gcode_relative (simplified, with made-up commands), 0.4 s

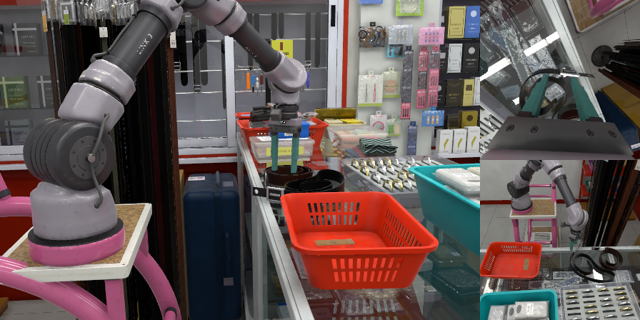R 686 294 105, -4 -3 -100, -84 54 2, 47. Camera 496 -1013 419, 5 98 -22, 100 -6 -2

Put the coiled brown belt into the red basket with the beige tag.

G91 G1 X-9.0 Y91.6 Z-11.9 A0.5 B-1.1 C12.5 S49.6
